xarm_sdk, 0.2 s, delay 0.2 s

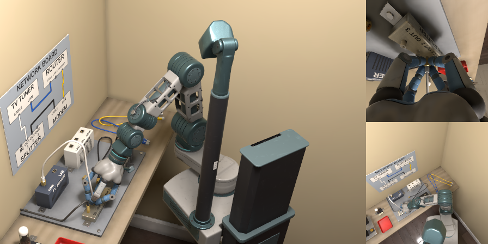R 189 451 62, -6 58 -81, -77 49 41, 12, tips 0 -16 156, 16 0 157, 0 15 156, -14 0 156. Base. Camera -910 912 1312, 64 -47 -61, -55 -83 7
arm.set_servo_cartesian([189.0, 450.6, 61.7, 153.2, 24.3, -134.5])
arm.set_gripper_position(64)
arm.move_thumb(0.0, -16.1, 156.3)
arm.move_index(16.1, 0.0, 156.6)
arm.move_middle(0.0, 15.0, 156.2)
arm.move_ring(-14.2, 0.0, 156.1)
base.move(0.0, 0.0, 0.0)

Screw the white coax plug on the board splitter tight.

arm.set_servo_cartesian([185.7, 451.7, 62.7, 153.1, 24.3, -182.0])
arm.set_gripper_position(0)
arm.move_thumb(0.0, -2.2, 148.6)
arm.move_index(-5.7, 0.0, 143.7)
arm.move_middle(0.0, -5.6, 143.9)
arm.move_ring(6.0, 0.0, 144.1)
